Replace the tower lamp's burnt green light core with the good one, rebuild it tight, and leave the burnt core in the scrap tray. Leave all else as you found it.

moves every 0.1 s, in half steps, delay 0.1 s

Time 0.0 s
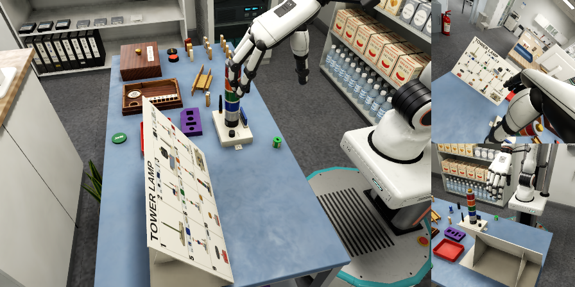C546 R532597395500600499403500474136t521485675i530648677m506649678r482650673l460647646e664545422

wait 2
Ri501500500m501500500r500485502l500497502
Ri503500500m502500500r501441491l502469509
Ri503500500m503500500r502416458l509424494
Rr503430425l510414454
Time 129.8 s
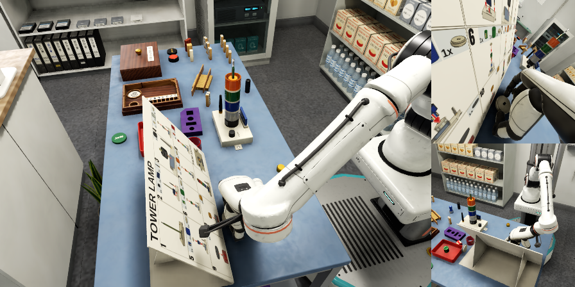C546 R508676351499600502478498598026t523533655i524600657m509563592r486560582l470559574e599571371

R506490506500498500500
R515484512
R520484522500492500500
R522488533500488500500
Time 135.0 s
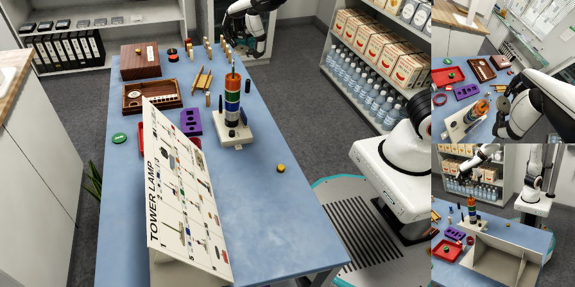C546 R517606448498600502434498575026t524533655i524600657m509563592r486560582l470559574e646544409

R477502477
R480504480
R485504484
R491506488t501505499i501495499
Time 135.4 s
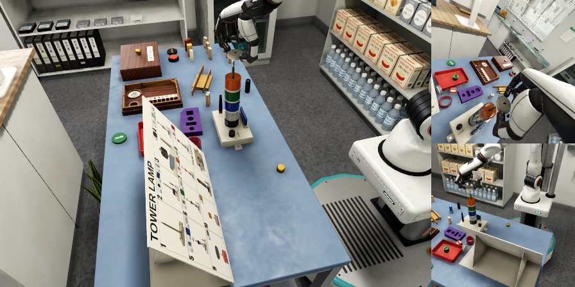C546 R512606444498600502434498575026t523533655i524600657m509563591r486560582l469559574e642544409

R498508495
R502508501
R502508501
hold
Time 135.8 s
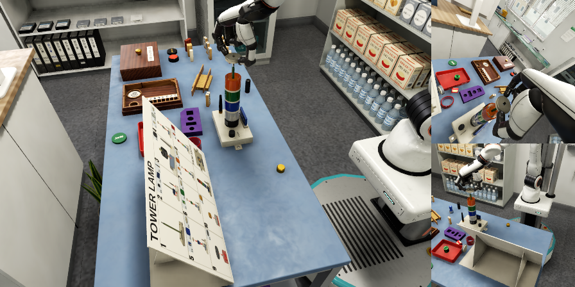C546 R512608443498600502434498575026t523534655i524599657m509563591r486560582l469559574e640544409

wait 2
R502498501
hold
R502500501
R502504501
R503504499
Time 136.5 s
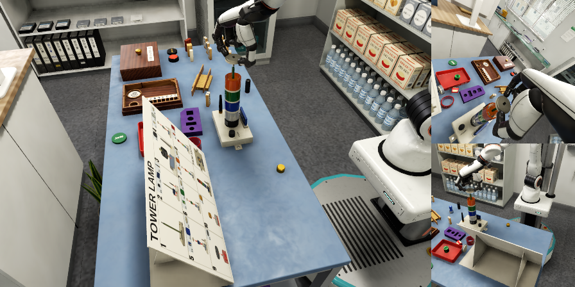C546 R512609443498600502434498575026t523534655i524599657m509563591r486560582l469559574e641544409

R503504499
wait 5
R503500499
hold
hold
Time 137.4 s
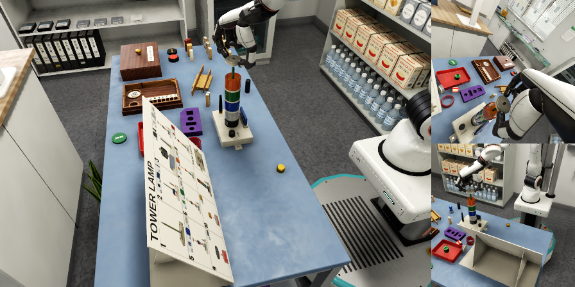C546 R512610442498600502434498575026t523534655i524599657m509563591r486560582l469559574e641544409

hold
R500506500
R500514500
R503518499
R503516499
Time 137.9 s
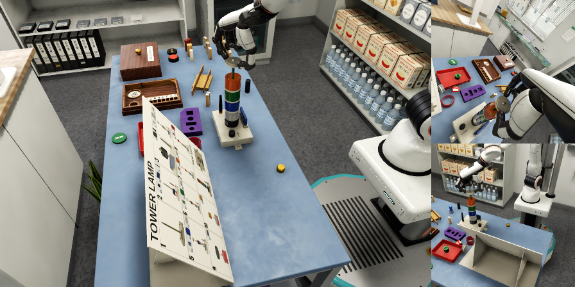C546 R512612442498600502434498575026t523534655i524599657m509563591r486560582l469559574e640545409

R502516501
R502518501
R502518501497498501500
R502522501497498503500
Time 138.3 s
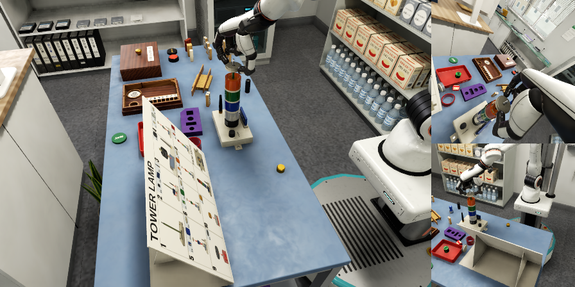C546 R512616442498600502434498575026t523534655i524599657m509563591r486560582l469559574e640544409

R502522501496500505500
R502520501495500507500
R502516501496500505500
R502514501
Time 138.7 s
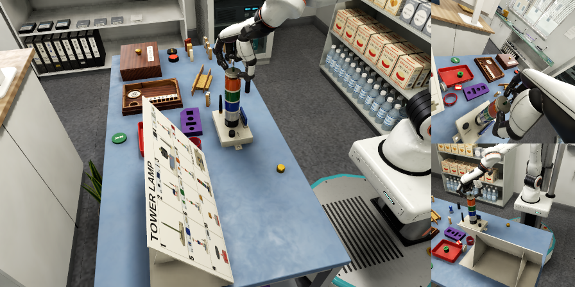C546 R512621442495600499434498575026t523534655i524599657m509563591r486560582l469559574e642544409

R503512499
R503510499
hold
R502504501
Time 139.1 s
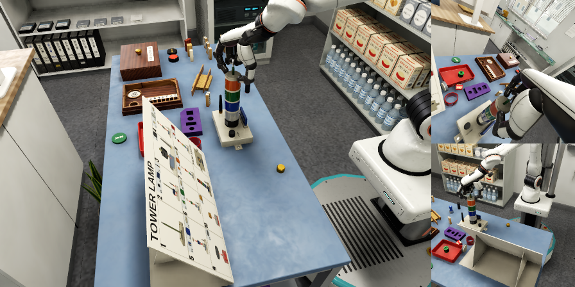C546 R511623442494600498434498575026t523534655i524599657m509563591r486560582l469559574e642544409

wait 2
Rt501502499i500498499l500500499
R503502499t500500501i500499500l500500501
Rt500499500i500501500l500500501
Rt499498500i500502500l501500500
R502500501t499498500i499502501
Rt498497503i499502504
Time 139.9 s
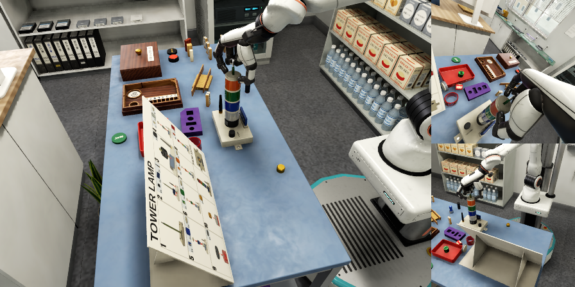C546 R512624442494600498434498575029t523532655i524602657m509563591r485560582l469559574e642544409

Rt497493512i498508514m500499505r500498504l500499502
R500492500t499491518i499509518m500500508r501496505
R500466500t500492516i499506513m500500509r500498509l501498508
R502438501t501494509i500502505m500500508
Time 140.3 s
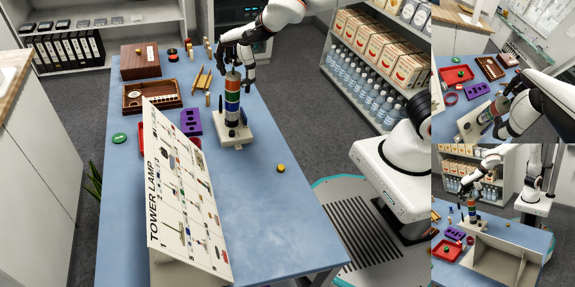C546 R511621442494600498434498575044t521522673i522612675m509562599r486557587l469557577e642544409

R502418501t500495503m500499506r500501505l500500504
R499416497500498500500r500500503l500500503
R489428490501488498500t501502499
R480446480501478496500t501503499
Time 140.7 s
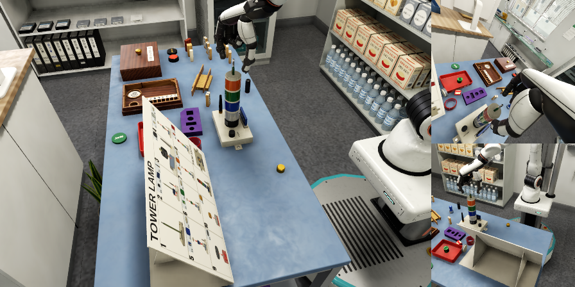C546 R511606442494600498433497574048t521517676i522612676m509561605r486557593l469556583e643544409

R471464475502470494500r500500501l501499501
R468476471502464494500
R468480471501464496500
R471482475501468496500t499500500
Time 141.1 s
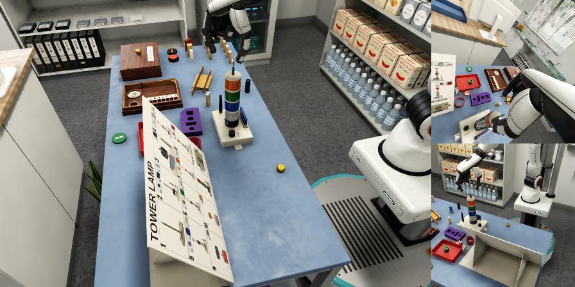C546 R504598435499600499415500553045t522521675i522612676m509561605r486557594l470555585e637545410

R484490486501482498500
R496498494499494502500
Rt501500500
Rt501500500
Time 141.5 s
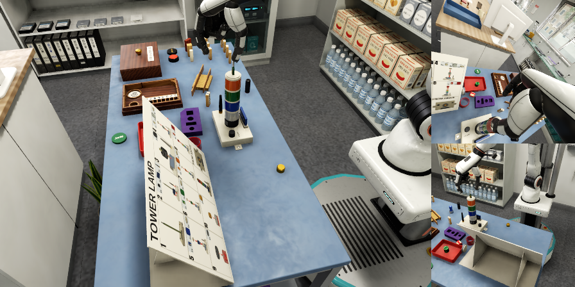C546 R502596433500600500411500545045t521521675i522612676m509561605r486557594l470555585e634546410

hold
Rt500496501i499505502
Rt500485503i499517503
R502498501t500473502i500528501
Rt500471499i501526499
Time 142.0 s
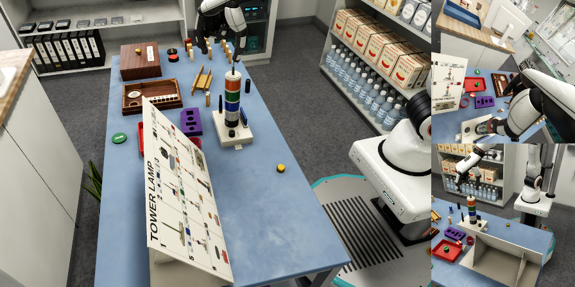C546 R502596433500600500411500546054t522515677i521620678m509561605r486557594l470555585e635545410

Rt500479497i501518497
hold
hold
hold
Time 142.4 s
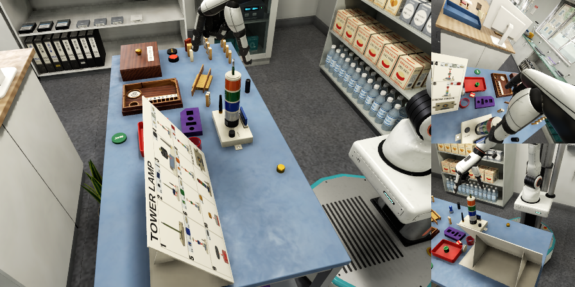C546 R502596433500600500411500546099t522485675i522648676m509561605r486557594l470555585e635545410

Rt500502501i500497501
Rt500508502i500492502
Rt500511502i500489502
Rt500513501i500489501
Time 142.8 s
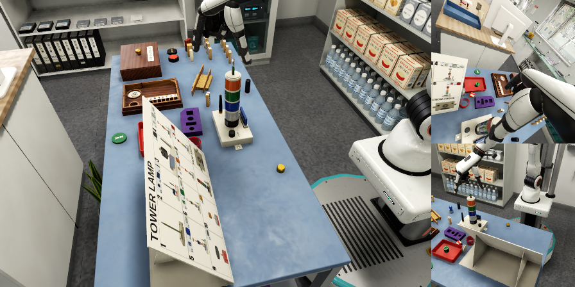C546 R502596433500600500411500546089t522491677i522640678m509561605r486557594l470555585e635545410

Ri500489500
Ri500490500
Ri500490499
Rt500502498i500490500
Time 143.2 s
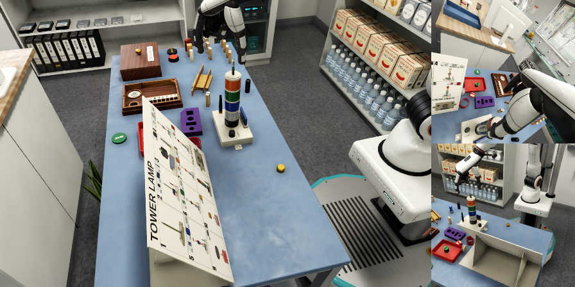C546 R502596433500600500411500546072t522501678i522628678m509561605r486557594l470555585e635545410

Rt500508499i500489500
Rt500510500i500487500
Rt499511500i499489500
Rt500512500i500495500
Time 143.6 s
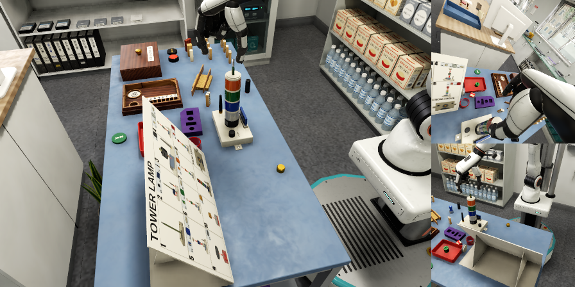C546 R502596433500600500411500546057t522509677i522613678m509561605r486557594l470555585e635545410

Rt500511500i500495500
Rt500510500
Rt500499500i500498500
Rt500503499i500494499m500500498r500500498l500500498
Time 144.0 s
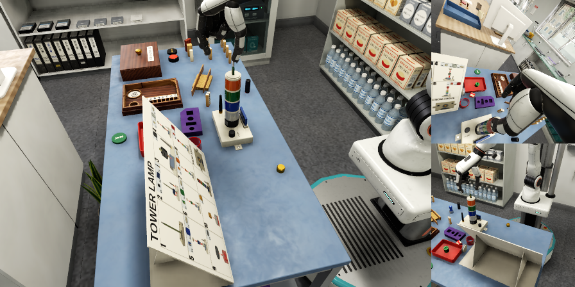C546 R502596433500600500411500546041t522522677i522607678m509561605r486557594l470555585e635545410

Rt500503500i500499500m500500501r500501500l501500500
Rt500506500r500500501l500500501
Rt500502500i500501500m500500501r500500501l500500501
Rt500502500i500501500
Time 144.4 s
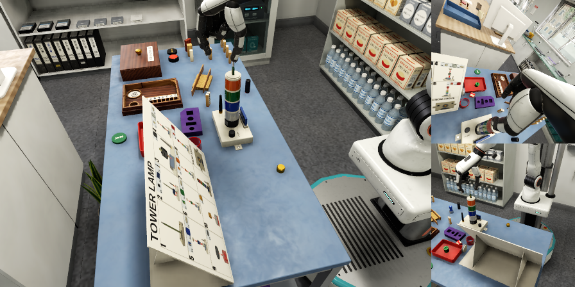C546 R502596433500600500411500546037t522525677i522605678m509561605r486557594l470555585e635545410

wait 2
R498502499
R483520489500496500500
R465540479500492500500
R455554473500492500500
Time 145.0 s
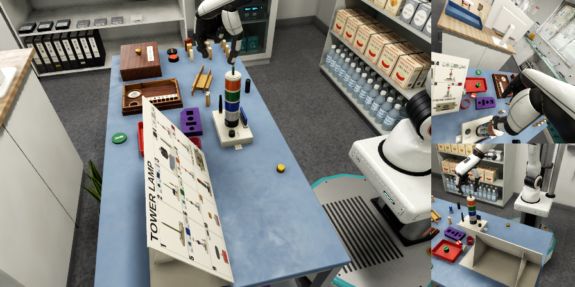C546 R499599432500600500410500544036t522526677i522606678m509561605r486557594l470555585e633546410

R451558471500490500500
R453558472500490500500
R455558473499492502500
R463560478499494502500
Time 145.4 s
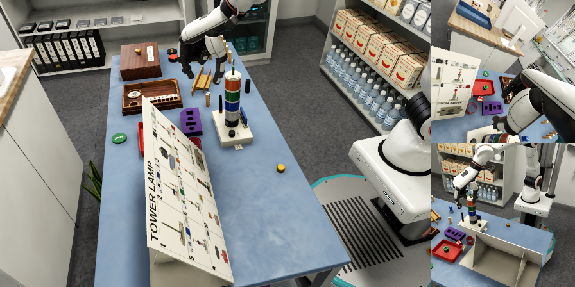C546 R488612426501600500407501537036t522526677i522606678m509561605r486557594l470555585e624549410

R472562483499494502500
R481560487
R491558490499498504500
R496554494
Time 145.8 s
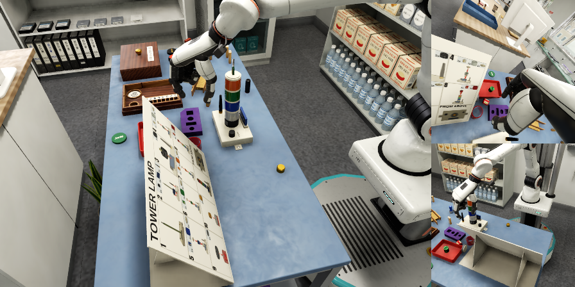C546 R482627422501600500406501534036t522526677i522606678m509561605r486557594l470555585e616551410

R499554497
R501554498
R501554498
R499554497
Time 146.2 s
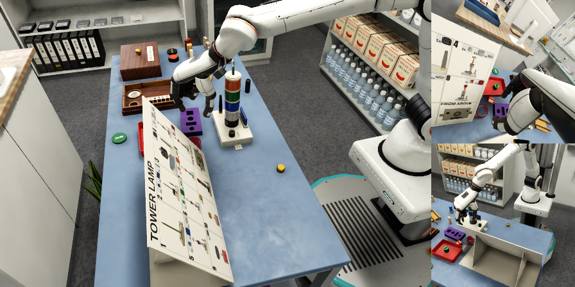C546 R481638421500600500406500534036t522526677i522606678m509561605r486557594l470555585e615552410

R501554498
R501552498
R501552498
R501550498
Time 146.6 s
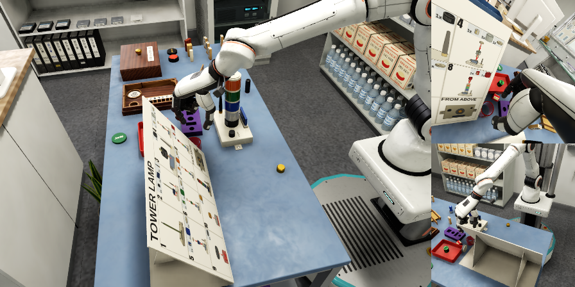C546 R480650421500600500406500534036t522526677i522606678m509561605r486557594l470555585e611554410

R501544498
R501524498
R502508501
hold
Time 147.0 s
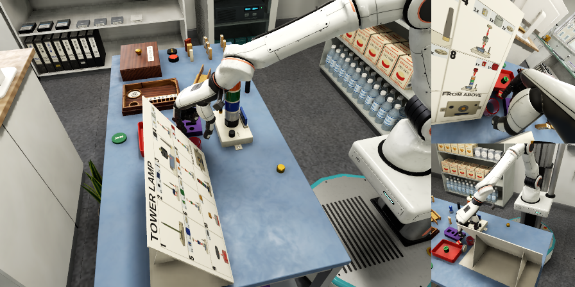C546 R480658420500600500406500534036t522526677i522606678m509561605r486557594l470555585e608555410

hold
hold
hold
R500496500
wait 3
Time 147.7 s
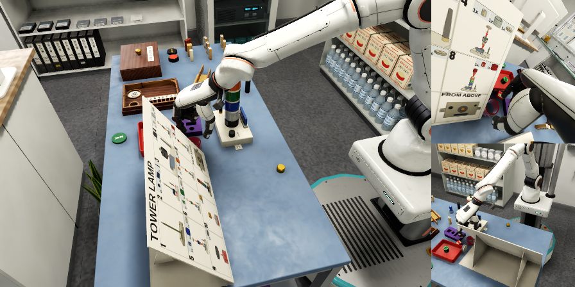C546 R480658421500600500406500534036t522526677i522606678m509561605r486557594l470555585e608555410

R498514493
R495530485501498503500
R497534486
R499526491
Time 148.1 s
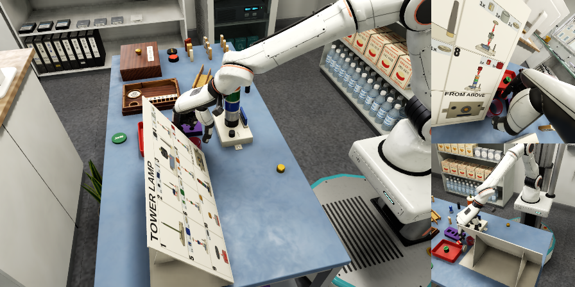C546 R479663419500600501406499533036t522526677i522606678m509561605r486557594l470555585e607556409

R500522494499500502500
R501522496
R503514499
hold
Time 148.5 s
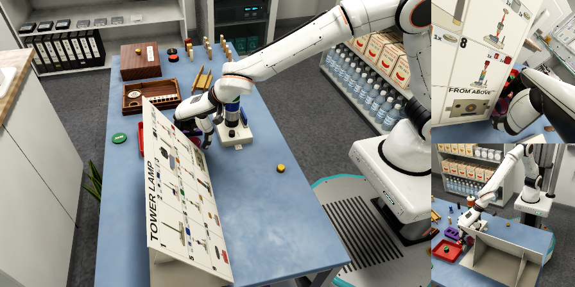C546 R479668418499600500406499533036t522526677i522606678m509561605r486557594l470555585e604558409

hold
Rt500503500i500498500
Rt500505500i500495500
Rt500505500
Rt500504500i500495500
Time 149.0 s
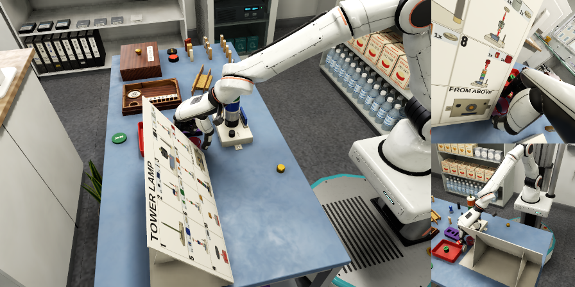C546 R479668418499600500406499533031t522530677i522603678m509561605r486557594l470555585e604558409

Rt500504500i500495500
Rt500504500
Rt500501500i500499500
Rt500504499i500495499m500501499r500500498l501500499
Rt500508498i500492498m500500495r500500496l501501496
Rr500500496
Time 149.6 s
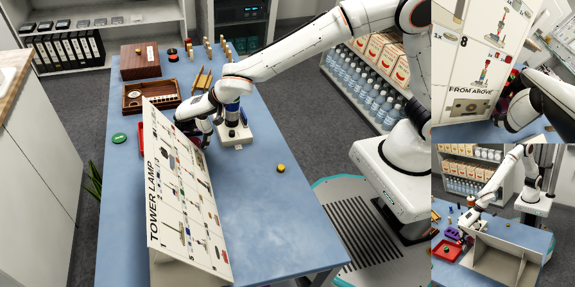C546 R479668418499600500406499533026t522533677i522600678m509562604r486557593l470555584e604558409

R502494501t501509498i501491498m500500495r500500496l501501496
R503480503m500500496r500500496l501501497
R505462508m500500496r500500496l501501497
R507450509t500508499m500500496r500501496l500501497
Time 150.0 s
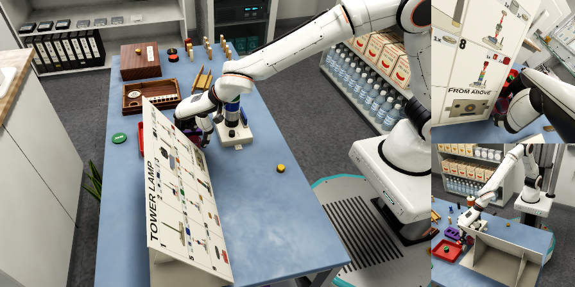C546 R479665418499600500406499533025t522533676i522599678m509562598r486557588l470557579e605557409

R515448505m500500496r500501496l500500497
R536452494m500500496r500501496l500501497
R559458483m500500496r500501496l500501497
R574468472500502500500
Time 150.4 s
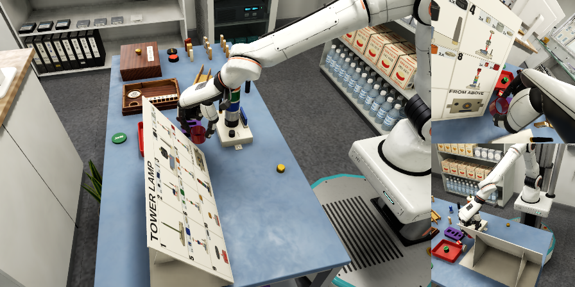C546 R485655418498600500406498533026t521533676i522599678m509562592r486558583l470558575e612553409

R580482461501506498500m500502498r499502498l500501498
R578502454501512498500
R575518446501516498500
R567532446501520498500m500501499r500502499
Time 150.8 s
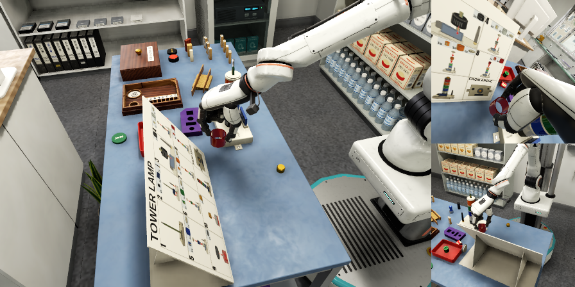C546 R503654407497600501409497541027t521533676i522599678m509564590r486560580l469559573e630547406

R558538447499522497500
R543542458499518497500
R527538474501512498500
R513534488
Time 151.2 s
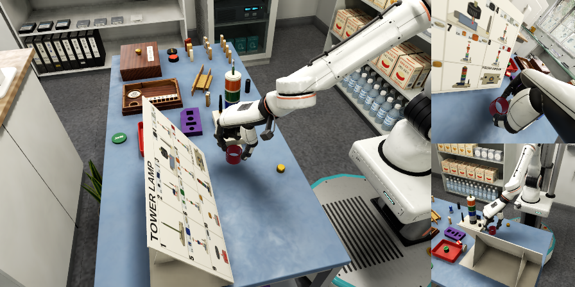C546 R512661399498600501415497552027t521533676i522599678m509564589r486561580l469559572e632546404

R506528496499502497500
R503524499
R503518499
R502510501
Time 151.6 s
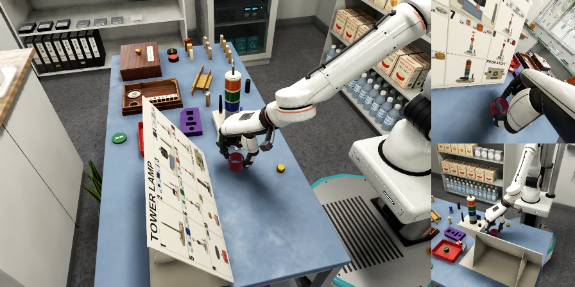C546 R513667398499600501416499554027t521533676i522599678m509564589r486561580l469559572e629547402

R502502501
hold
hold
R502500501
hold
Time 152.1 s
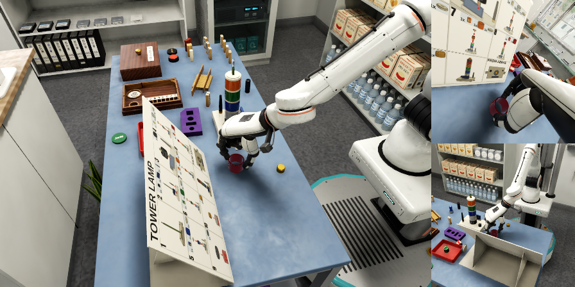C546 R513668398499600501415499553027t521533676i522599678m509564589r486561580l469559572e628547402

hold
R500500500
hold
hold
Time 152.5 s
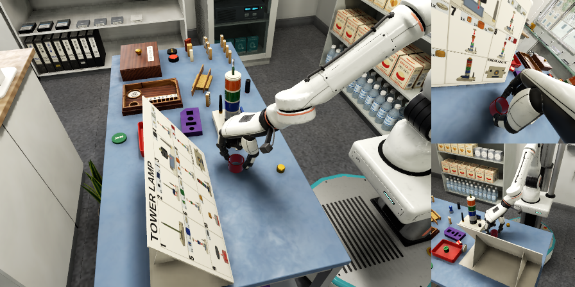C546 R513669398499600501415499553027t521533676i522599678m509564589r486561580l469559572e628547402

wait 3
R501500503
hold
R502500501
hold
hold
R502502501
hold
R502502501
hold
hold
Rt500504499i500496499
R502500501t500499500i500499500
Ri500501500
Rt500498500i500501500
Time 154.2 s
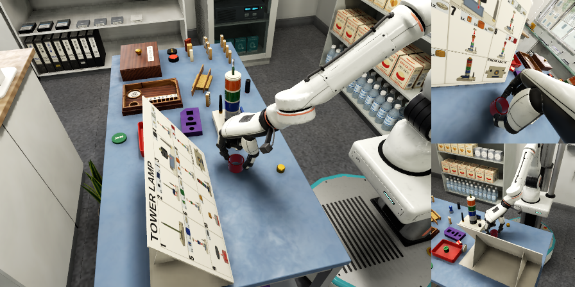C546 R513669398499600501415499553028t521532676i521600678m509564589r486561580l469559572e628547402

Rt500498500i500502500
R500494500t500497500i500503500
R500468500t500495500i500506500m500498506r500497504l501498504
R499440502m500497510r500496505l500498504
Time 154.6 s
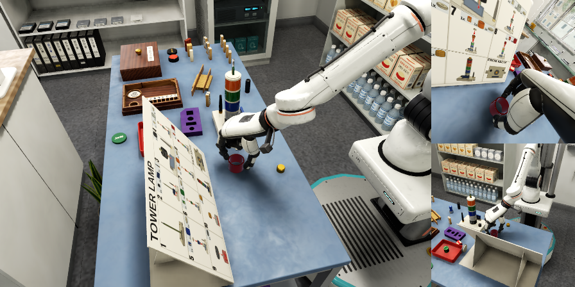C546 R513666398499600501415499553033t521529676i521604678m509564590r486560581l469559573e629547402

R496422505500496500500m500497511r500498509l501497508
R490420509496492499500m500500509r500499505l500499505
R475424516492484499500m500501506r500500503l500500504
R463436525489476500500r500500503l500500502
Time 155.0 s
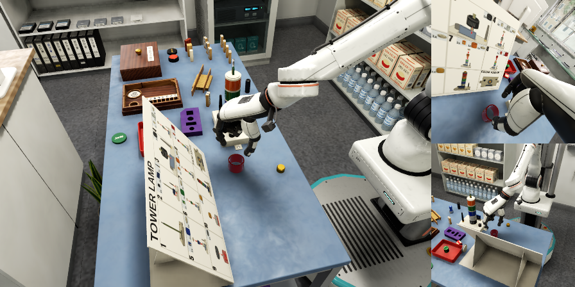C546 R510650399499600498412500548037t521526676i521607678m509562603r486557588l469556580e636545405

R456444529487472500500m500500502r500500503l501500502
R456450529487470500500r500500503l501500502
R456456529487470502500r500500503l501500502
R456460527487472502500
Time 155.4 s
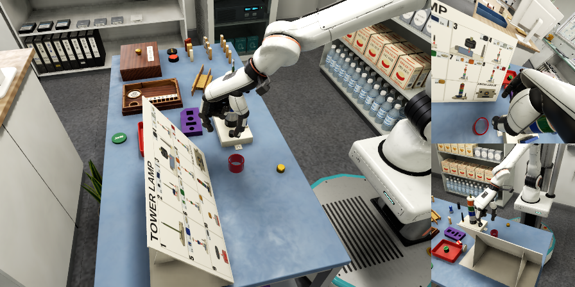C546 R501639404501599489404504526037t521526676i521607678m509562605r486557592l470556583e632546408

R454468528485474501500l500499501
R447476530483472500500l500499501
R440488531483470500500
R438502531481470499500
